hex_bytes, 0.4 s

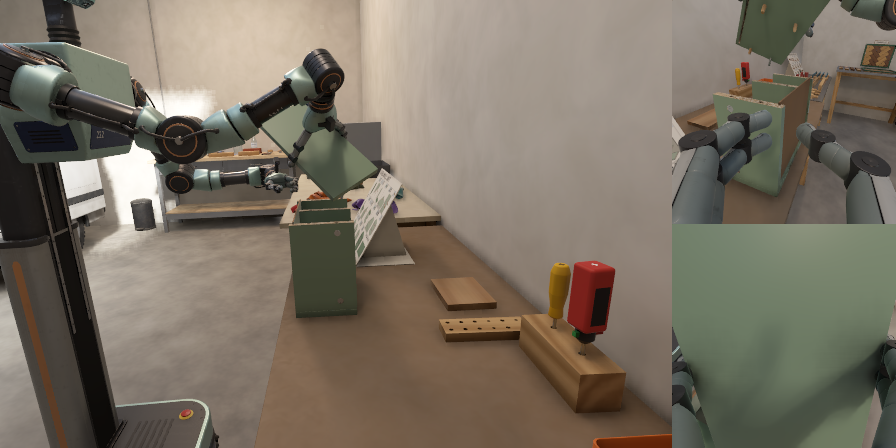R -51 65 1026, -13 70 70, 77 -38 52, 126, tips 0 -83 140, 12 82 141, -12 82 141. L -173 201 1265, 38 7 -92, -92 0 -38, 21, tips 0 20 146, 12 -19 147, -12 -18 147. Base. Camera 458, -1 25 97, 100 4 0

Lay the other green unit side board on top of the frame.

79B7E48648CB7B84D3000800800800800800800800800800800800800800800800D46800800800800800800800800800800800800
